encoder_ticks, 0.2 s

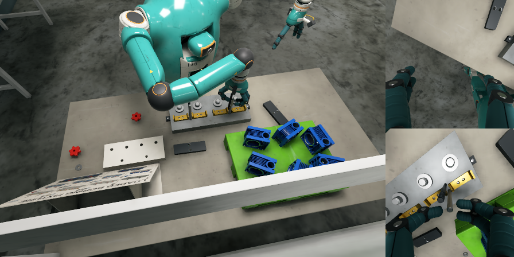R joints 89 34 -65 105 85 -96 53, 396 -1 125, 0 0 -100, 81 58 1, 22, tips 0 -20 129, 12 19 131, -12 19 131. L joints 88 113 -68 130 -70 86 -51, 306 380 221, 0 1 -100, 1 -100 -1, 126, tips 0 75 145, 12 -74 147, -12 -74 147. Torso joints 471. Base. Camera 749 -436 822, -42 27 -87, 56 83 -1
3066,2431,1307,3240,3011,951,2647,22,0,-20,129,12,19,131,-12,19,131,3048,3333,1278,3529,1252,3027,1468,126,0,75,145,12,-74,147,-12,-74,147,471,0,0,2048

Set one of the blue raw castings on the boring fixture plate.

3091,2436,1330,3239,3042,928,2650,22,0,-20,129,12,20,131,-12,19,131,3048,3332,1278,3529,1252,3027,1468,126,0,75,145,12,-74,147,-12,-74,147,471,0,0,2048
